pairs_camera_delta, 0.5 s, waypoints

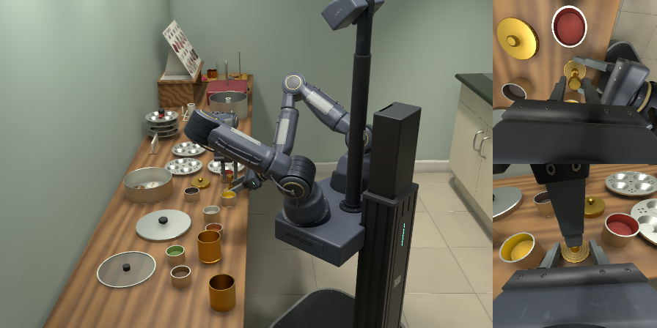R -57 94 1960, -84 44 31, 10 -43 90, 56. L -64 46 1938, 3 90 43, 100 -2 -3, 34. Base. Camera 949, -3 -90 -43

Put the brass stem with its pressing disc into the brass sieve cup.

R: position x=+0 y=+0 z=+0 grip=-11 | L: position x=+0 y=+0 z=-1 rotation rx=-1.2 ry=-31.9 rz=-15.6 | base forward=+0 left=+0 turn_left=+0.0
